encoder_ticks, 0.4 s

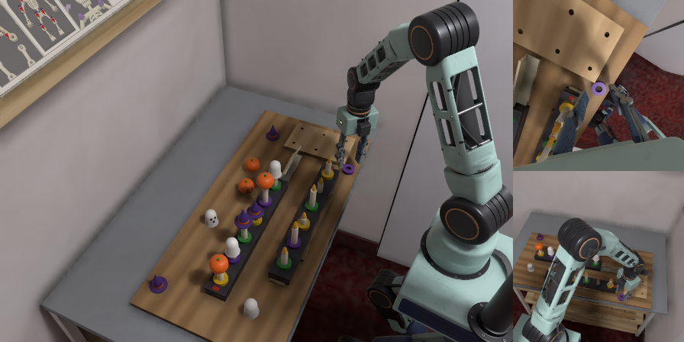R joints 18 27 -18 118 13 39 -6, 379 -227 69, -2 2 -100, -63 -78 0, 50. Torso joints 285. Base. Camera 90 715 1035, 38 -57 -73, -84 -54 -1
2254,2352,1845,3386,2196,2492,1983,50,285,0,0,2048

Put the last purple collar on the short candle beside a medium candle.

2294,2377,1912,3345,2106,2537,1736,50,285,0,0,2048
